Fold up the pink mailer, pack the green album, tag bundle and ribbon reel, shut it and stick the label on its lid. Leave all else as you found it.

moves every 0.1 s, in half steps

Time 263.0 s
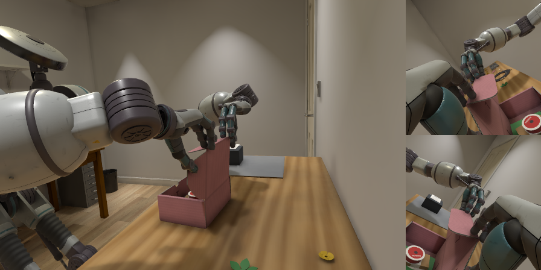C509 R495534405529584545545447572059t519521653i530603655m506598654e364523340 L520534459485584449525553581060t519478653i531395655m505400654e463533579

R489502505502528498500t502505500i499492500m500498500 L489504505498472502500t503496500i499508500m501502500
R491502505502526500500t502506500i500492500 L490504503500472502500t503496500i499508500m501503500
R493502507500526502500t502507499i500491499m500497499 L490504499500474500500t503495500i499509500
R495502510498526502500t503507499i500490499m500497500e465466485 L490506499502474498500t503494500i499509500m500504500
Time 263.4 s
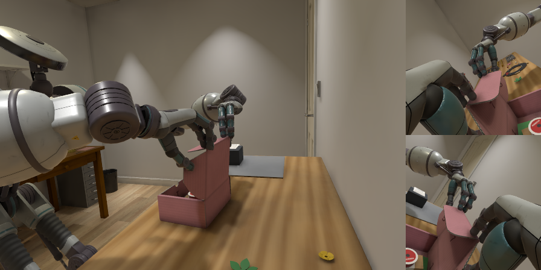C509 R494534406536584540556446563054t519524653i530601655m506597654e355521337 L519534459493584446511554583057t519477653i531398655m506401654e459535590

R495502512498526502500t503508499i499490499m500496500 L488506497504474500500t502497500i499506500m500503500
R496504516498530502500t502502500i499493500m500498500 L487508493504470500500i499507500e485476547
R496506520498534504500t502501500m500498500 L485508488504466500500t502498500m500503500
R496506524500532504500 L481510486504466500500i499506500
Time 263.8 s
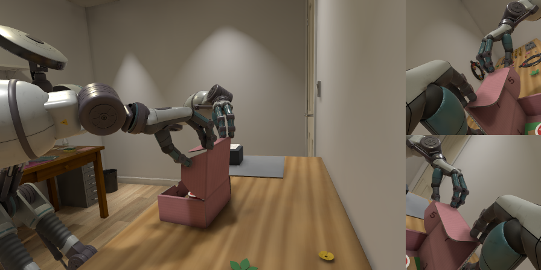C509 R493534408543585530569448550048t520527653i530597654m506595654e349511334 L516533458505585447494553585053t520475653i530400655m505403654e456530600

R497506528500528502500t502500500 L481510484504470500500t502497499m501503499
R503508528498522504500t502500500 L482512478506474501500m501503500
R507508531498518504500t502499500i500499500e514482503 L484512476506480503500t502498500
R509508531500514504500e520492506 L485514472504486502500t502499500i500503499m500501500e506474497
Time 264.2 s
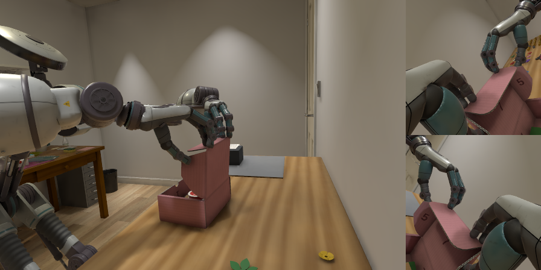C509 R493533413547586520578448536050t520525653i529595654m505595654e349504334 L513533455515585450476552582052t520476653i529402655m506405654e455524604

R509510531500510502500m501499500e522502506 L485514472504490502500t502500500i501502500
R510510523500506502500t502500500 L488514477i501501500
Lt501500500
R503510506m500499500 L497514490502500500500
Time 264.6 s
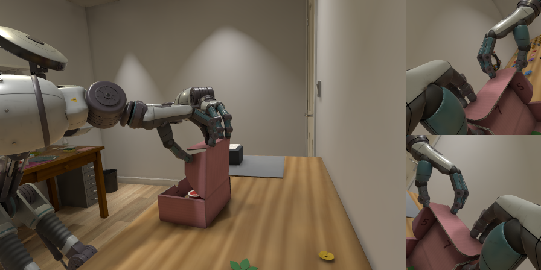C509 R495533416548586518579448532051t520524653i529596654m506595654e352504335 L511533452517586451473552581053t520476653i530401654m505405654e456521604

Lm501500501
Ri500499500 Lt501500500
hold
hold
Rt502500501
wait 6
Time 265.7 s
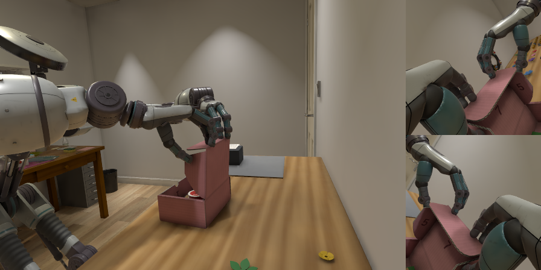C509 R494533417548586518579449533052t520523653i529596654m506595654e352504335 L511533452518585451474552581054t520477653i530401654m506404655e456521604

hold
Lt502500500
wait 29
R502506502 L500510496
R502504502 L500508496
R500502496505500494500 L504506496496500500500
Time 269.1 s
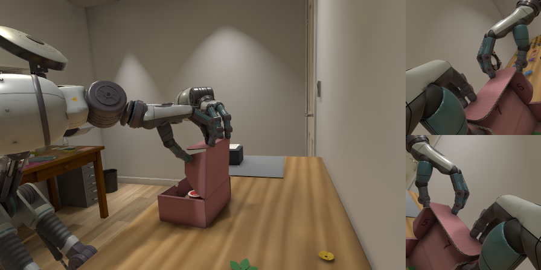C509 R495533417548586518579448532052t520523653i529596654m506595654e352504335 L511533451518585451474552581054t520477653i530401655m506404655e456521603

R499500492505498488500 L506504499490500499500
R498502496502494498500 L502506496498506500500
R498502504497488508500 L496506496508512503500
R491506507500486502500 L488510503502514502500
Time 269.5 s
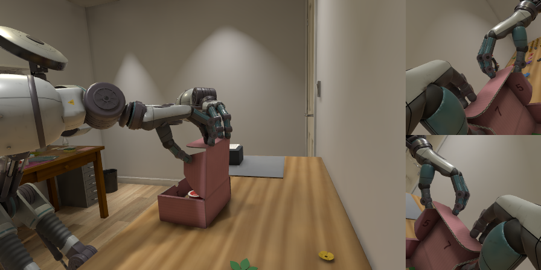C509 R494533416548585522577447537052t521523654i529596654m506595655e351503335 L511532451515585449478553582055t521478653i530401654m506404655e456523603

R479510508505484492500 L479514508494516499500
R473514509507480491500 L473516511490520499500
R475516510505478492500 L473518509490522499500
R479520510505478494500e486546497 L475520510492524501500
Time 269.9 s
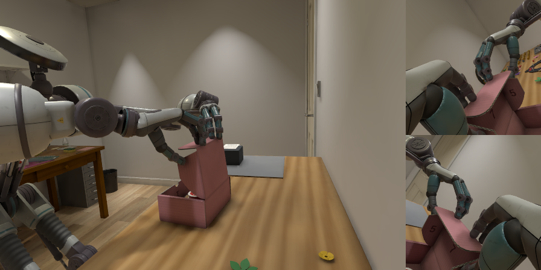C509 R489534418551581530568441544052t521523654i529595654m506595654e346504333 L506534454510581442489559580056t521479653i530401655m506404655e454530606

R479524510504476496500 L477522510494528501500
R479522508504472498500 L477524508496530502500
R479524510504470498500 L475526506496530502500e498540484
R481526510504470498500 L477528506498530502500
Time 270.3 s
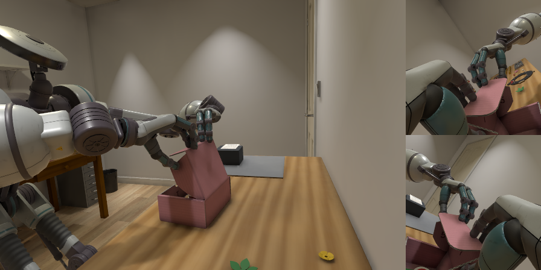C509 R482537421545578544554437556053t521522654i530596654m506594654e344519333 L500537457496577437507564577056t522479653i530400655m506404655e452540604

R481528510504472500500 L477528506498530502500
R483528510502472502500 L479528506500530502500t500498500
R485528511502472502500e519532510 L481528506502528502500
R485530511500472502500e521526510 L482528504504528502500
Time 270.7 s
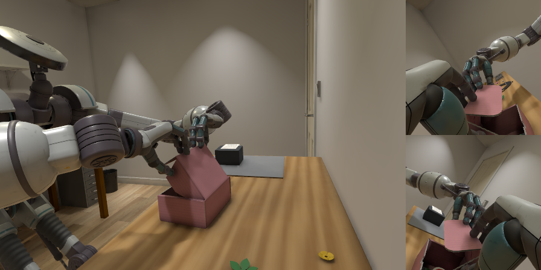C509 R478542424536577554541436565053t521522654i530596654m506594654e346529335 L495542459483576438522565573056t521479653i530401655m506404655e452546599

R485530509498472502500e523520510 L482528504504528500500
R489520505498480504500e519510508 L488522503504520500500
R496510498498490504500 L498512504504510500500
hold
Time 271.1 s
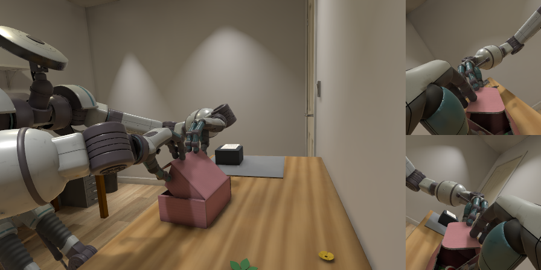C509 R475545424528578557534437570053t522522654i530596655m506594654e350532337 L493545460476577441531564571057t522479653i531401655m506403655e454548595

hold
Lt500497500
hold
hold
R497484494t500500499i500499500m500501500
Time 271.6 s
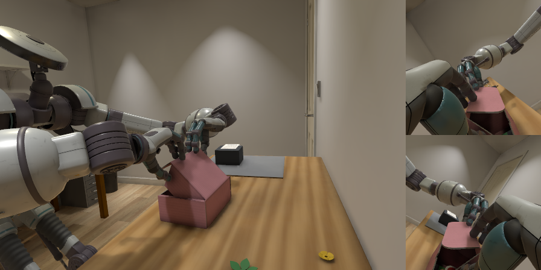C509 R475545424528578556534437570052t522523654i530596655m506594654e350532337 L493545460475578442531563571057t522479653i530401655m506403655e454548594

R493462485t500497500i500501500m500503500
R492442481498504502500t500494500i500503500m500504500
R492434483498510504500m500504500e483460488 Lt500498500
R493450493497520508500e473454485
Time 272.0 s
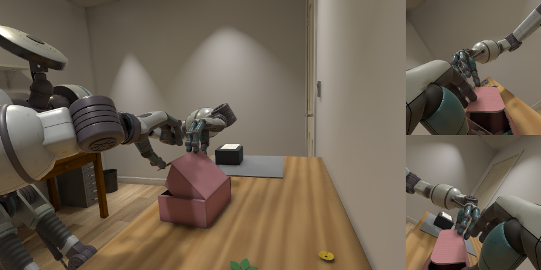C509 R474533421529579554539439569060t522518653i530598655m506598655e347526335 L493545460475578442531563571057t522479653i531401655m506403655e454547594

R497480506497530510500e467452485
R501498514497534512500t500499500e471454487
R502500516497536512500
R500502516495534512500
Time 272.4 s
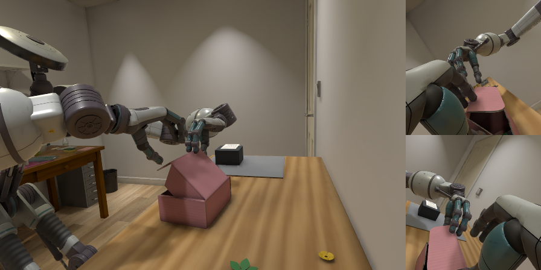C509 R474532423533583545558445560061t522517653i530598655m506599655e342516333 L493545460475578442531563571057t522479653i531401655m506403655e454548594

R500502516495534512500
R500502516497534512500
R500500516497532510500
R500502518495530510500e512480503
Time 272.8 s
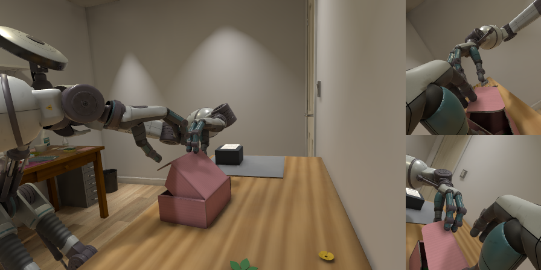C509 R474533426535588532577453543061t522517653i530599655m506599655e341505332 L493545460475578442531563571057t522479653i531401655m506403655e454548594

R502502518495532512500e520496504
R504504517495536514500e531502507
R504502517495536514500e539496510
R504502517495536514500e543494510 L500502500
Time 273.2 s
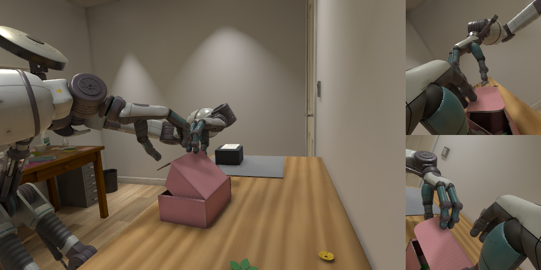C509 R475534429533592520590463523061t522517653i530599655m506599655e347504333 L493545460475578442531563571057t522479653i531401655m506403655e454548594

R506500517495536512500e551488515
R504502517495536512500
R504504517495536514500
R504504517495536514500
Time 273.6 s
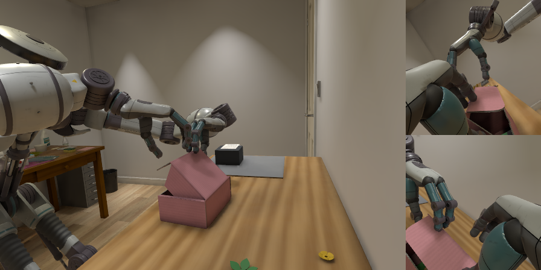C509 R475534431529595509596471498061t522517653i530599655m506599655e358502337 L493545460475578442531563571057t522480653i530401655m506403655e454547594

R506504519493534513500
R506504519493534513500e575474535
R504506517494536516500e575470539
R504506517494536516500e574468543
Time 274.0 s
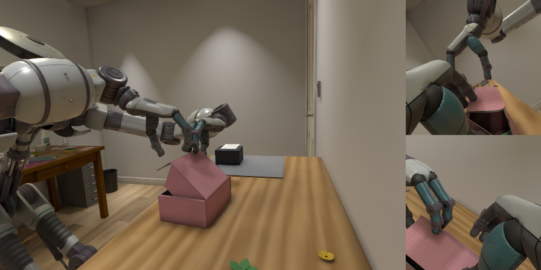C509 R476535434522597500595478477061t522517653i530599655m506599655e373498344 L493546460475578442531563571057t521480653i531401655m506403655e454548595

R506502517494534516500
R505504513495528514500
R501504506495516508500
hold
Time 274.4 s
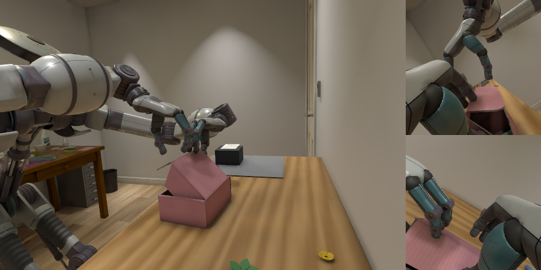C509 R477535436514599493590484459061t522517653i530599655m506599655e384493351 L493545460475578442531563571057t522479653i530401655m506404655e454548594

hold
hold
R504510500502500502500t500503500i500497500m500497500 Lt500499500i500501500
R506518501502500504500t500505500i500495500m500495500 Lt500499500i499500500m500499500
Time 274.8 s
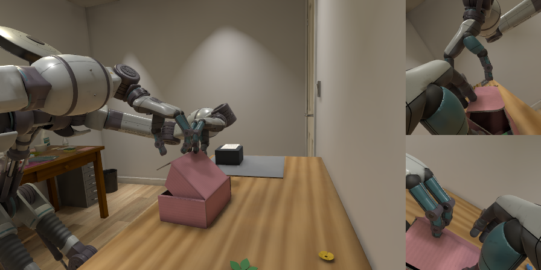C509 R477536436513599494590485459059t522518653i530597655m506597655e384493351 L493545460475578442531563571057t521480653i530401655m506404655e454548595

R508522501501500506500t500505500m500495500 Lt500501500i500499500
R508520501503500506500t500505500i500495500m500495500 Li500499500m500499500
R508520499504500504500t500504500i500495500m500495500 Lt500502500i500499500m500498500
R506520499502500504500t500504500m500496500 L502498500t500502500i500498500
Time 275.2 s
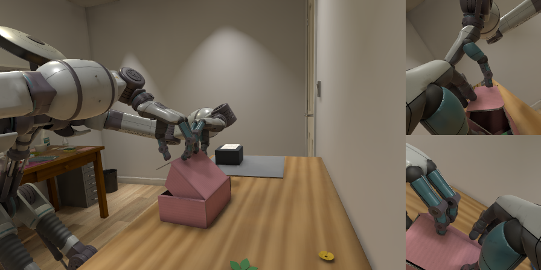C509 R478541436509599495591490459046t522524653i530591655m506591654e386496352 L493545460475578442531563571060t521481653i530399655m506402655e454548595

R504512498m500499500 L511484513t500503500i500498500m500498500
Rt500512498i500493499m500496499 L526470525502500500500t500502500i500498500e508474503
Rt500506499i500496500m500498500 L553470515508500499500i500499500m500499500e520460480
Rt500505499i500496500m500497500 L577484495516500500500t500501500i500501500e535454447
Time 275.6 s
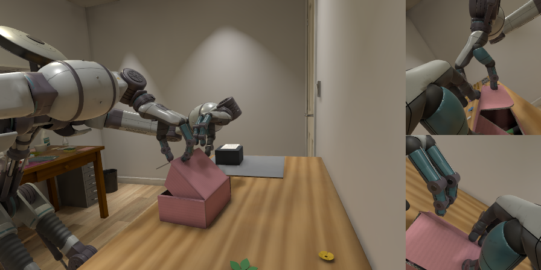C509 R478541437508600495591490459035t522532652i530586654m506588654e386496352 L501540464476580445532560573064t521483653i530397655m506400655e456543593

Rt500501500i500497500m500497500 L590506467524498502500i499503500e545452414
Rt500502500 L592524443528498503500e545450392
Ri500497500m500498500 L587530430530498501500e542446376
Rt500501500 L575536427530498497500e535446371
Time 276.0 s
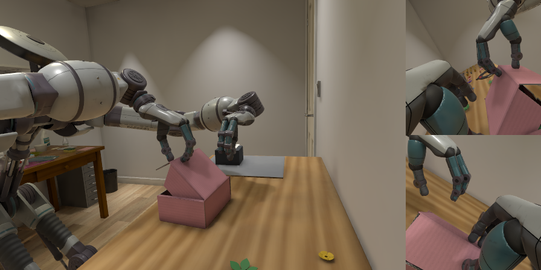C509 R479542436508600495591490459032t522533653i530584655m506585654e386496352 L520546453473588461530546584063t521484653i530400655m506400655e465533571

Ri500499500m500499500 L538546419529498493500e521460391
Rt500499500 L500558414529498491500e510476415
Rm500499500 L478568413527498491500e503492430
L472568421523498490500e502498438
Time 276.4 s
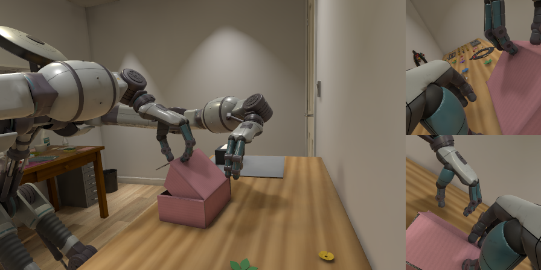C509 R479542436508600495591490459032t522532653i530584655m506585654e386496352 L521557438477595477530529591063t521484653i529400655m506400655e468527550

L467568443519500492500e498506464
L469560467513500493500
L471540489507500495500
Rt499499500 L472520501
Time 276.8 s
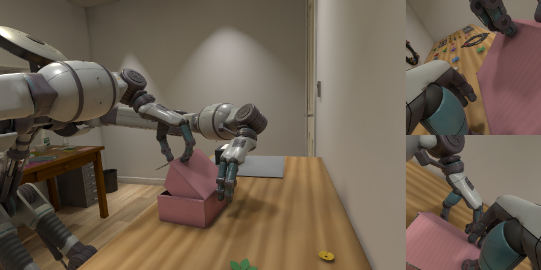C509 R479542436508600495591491459032t522532653i530584655m506584654e386496352 L514569430482598488532517593063t521484653i529400655m506400655e468529546

L481506506
hold
R500502500
hold
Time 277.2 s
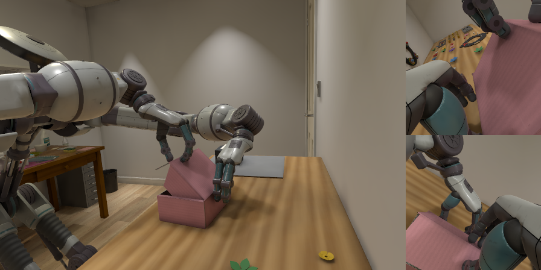C509 R479542436508600495591490459033t521531653i530584655m506584654e386496352 L513570431482598488532518593063t521484653i529400655m506400655e468531549

hold
R498506502497500492500
R493512505492502479500
R493514505490502477500e500508500
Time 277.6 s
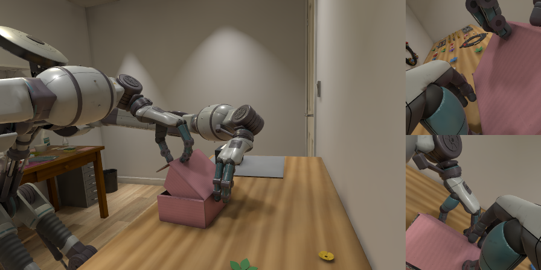C509 R478543437518598492589481459033t521531653i530584654m506584654e386498352 L513570431482598488532518593063t521484653i529400655m506400655e468531548

R500512502490502481500e500504498
R506510501491500485500e502506500
R506514499493500487500t501497500i500505500m500505500e500510498
R509518495t501498501i500504500m500504500e500512498
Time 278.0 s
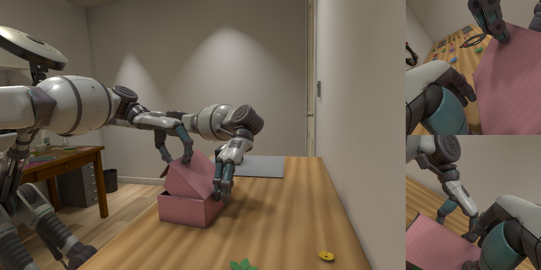C509 R479545436528595486586469460037t521529653i530586654m506587654e386499352 L513570431482598488532518593063t521484653i529400655m506400655e468531548

R511520493500500500500t501496501i500505500m500504500e502510502
R515524493503500506500t501497501e502506502
R517526492505500511500t501498500
R506532497502500502500t501499500
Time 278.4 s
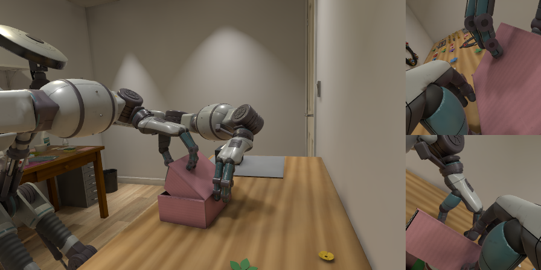C509 R482549435523596488588474460044t522525654i530589654m506589654e386500352 L513569431482598487532518593063t521484653i529400655m506400655e467530548

R492532503495500487500
R481530508490500479500
R479528510492500481500t500503500
R483524508495500487500i500499500
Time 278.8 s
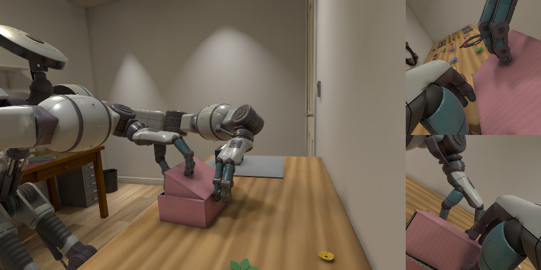C509 R479555437535592483584461461048t522523654i530591655m506592655e386506352 L513570431482598487532518593063t521484653i529400655m506400655e467530548

R489520505t500504500e502508500
R494516503t500505500i500497500m500496500
Rt500505499
R500502500500500500500t500506499m500495499
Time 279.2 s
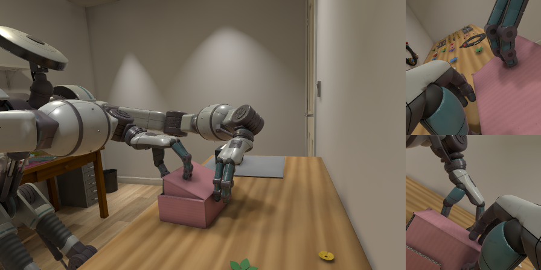C509 R478557437536591483583460461046t522524654i530590655m506592655e387507352 L513570431482598487532518593063t521484653i529400655m506400655e468531548

R500502500m500494499
Rt500505499i501499500m500495499
R494504503502500502500t500501499i501503500m501499499
R485506507503500506500t500497499i501507499m501503498
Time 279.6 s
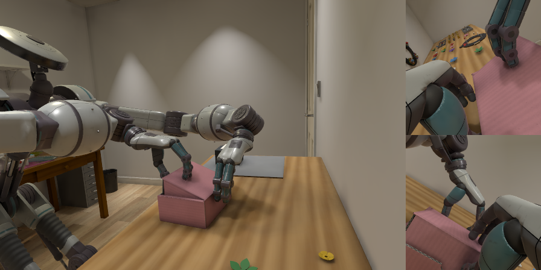C509 R477558437536592483583460461047t522525653i530592655m506593655e386507352 L513570431482598488532518593063t521484653i529400655m506400655e468531548

R481508506503500508500t499495499i500508499m501504498 L510488499
R483512506503500508500t500494500m500503499 L520470498
R487516505505500509500i499502500 L525444506
R489516505505500511500i499499501 L520426520e508456503
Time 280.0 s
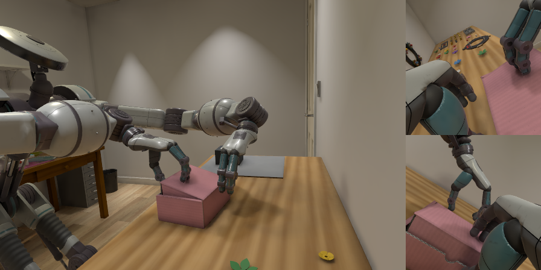C509 R474560439530594485586467461059t521519653i530598654m506600654e386508352 L517561431482598487532518593063t521484653i529400655m506400655e468527546

R491516505505500511500 L516420540498498500500e507456531
R493516505505500509500i500499500 L514426558496496498500
R496516502503500508500m499496500 L513446576492494495500
R498516500503500506500 L508464587490492495500
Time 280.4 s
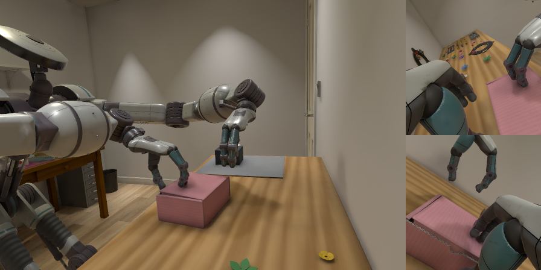C509 R472563439525596488587472460059t522519653i530597655m506599654e386509352 L519548442485598484530520593063t521484653i529400655m506400655e469521557

R500516500m499496500 L505478595488490495500e485512615
R500514500m500496500e504500502 L503482597486490495500e477514616
R500510500 L503484597486490495500e473514610
L503486597486492495500e468516603
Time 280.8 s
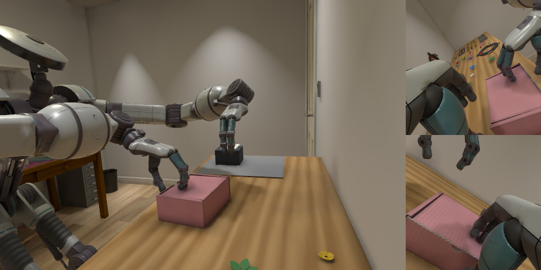C509 R472565439524596488588473460058t522519653i530597654m505598654e386509352 L520544462491596474524527593063t521484653i529400655m506400655e464523582

L502490566490494495500
R500506500 L501498528
Rm501496500
hold
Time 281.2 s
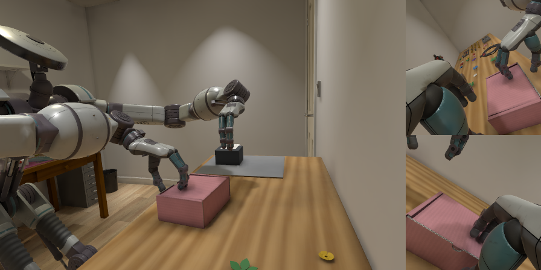C509 R472565439525596488587473460058t522519653i530597654m506598654e386509352 L520542471494595470522531593063t521484653i529400655m506400655e461525591

hold
hold
Li500499500
Lt500505501i499494501m500508497
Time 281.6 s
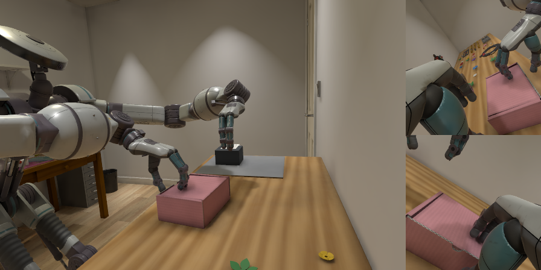C509 R472565439525596488587473460058t522519653i530597654m506598654e386509352 L520542471494595470522531593063t521484653i529400655m506400655e461525591

Lt500515501i496484501m500527482
Lt501522500i494476499m502540460
Lt500524498i493478497m502532451
Lm502517463
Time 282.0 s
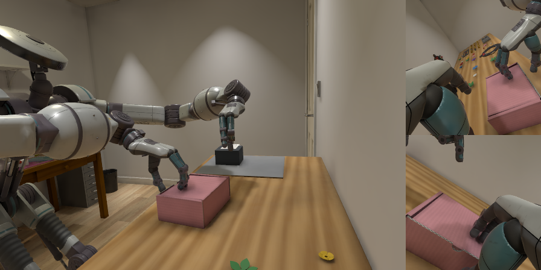C509 R472565439525596488587473460058t522519653i530597654m506598654e386509352 L520542471494595470522531593081t521509653i522373654m508443608e461525591

Lt500508498
Lm501503491
Lm500500494
R500504500t500502500i500498500 L503500510498500502500t500493502i500502501
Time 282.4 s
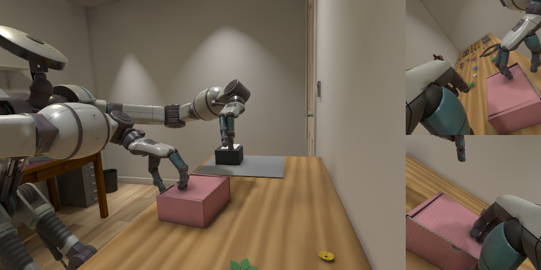C509 R472565439524596488587473460058t522519653i530597654m506598654e386509352 L520542471494595470522531593085t521513652i521371653m508446594e461525591

R500492500t500506500i500494500m500494500 L507500547494498501500t500490502i500505502
R500472500t500509500i500491500m500491500 L512498584490496501500t500487501i500508502e472512564
R502438496500500502500t500510500i500490500m500490500 L512496602488496501500t500489500i500510501e467510573
R504420482501498506500t500504500i500497500m500499500 L510494601488498503500t500491499i500510500e465510567
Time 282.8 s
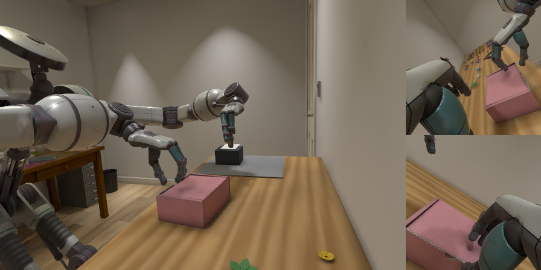C509 R472557439523597489588474460039t522528653i530587654m506588654e385506351 L522542488494593463519538591064t522498654i521382655m508445593e456527602

R509436449505492513500t500497500m499500500 L509498597488498503500t500491500i500510500e466512561
R516462419506488517500t500499500i500498500m500498500 L511496594488498503500t500490500i500510500e464508557
R517480403508486521500t500503500m500496500 L511498592490496503500t500489500i500510500e465508553
R520484401508484521500 L513498596490496503500t500489500i500511500e467504549
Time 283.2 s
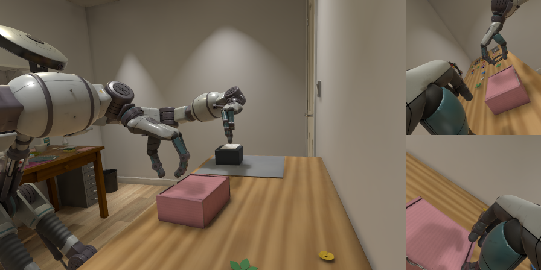C509 R475549422510599495594489467037t522528653i530585654m506586654e373500344 L525540508494589454516546587046t522486653i521395655m508445593e448529615

R519486403508484521500t500505499i500497499 L513500598490498503500t500490500i500511500e467504545
R518488415508488517500t501516497i500489498m500494499 L513498598490498503500t500491500i500511500e470502541
R511494451505494511500t500500501i500501500m500499500 L513496596490498501500t500492500i501511500e468502539
Ri500504501m500501500 L511498595490498501500t500491500i501511500e470502535
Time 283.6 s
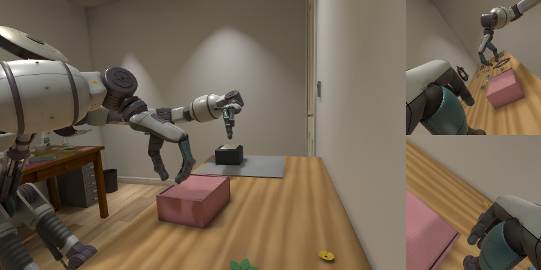C509 R477547408500600500597500474022t522538652i530579653m506582654e363499339 L527540526494585448515552584030t522476653i522407655m508445593e441530624

L513496598490496503500t500493500i501506500e473500532
L513500598490496503500t500497500i500505500e475500528
L511498595488498503500t500501500e478498524
L511498595488498503500t501494498i501509498m500500498
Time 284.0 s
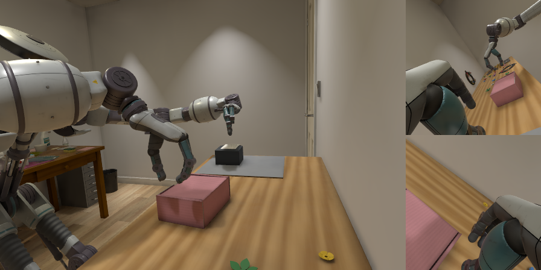C509 R477547409500600499597500474034t522531654i530585654m506585654e364498340 L529539550494579439511561578021t521471653i523415655m508445593e436530631

L513496596490496503500t500498500i500501500m501500500
L511498595490496503500
L511498595490498501500m500500501
L511498595490498501500
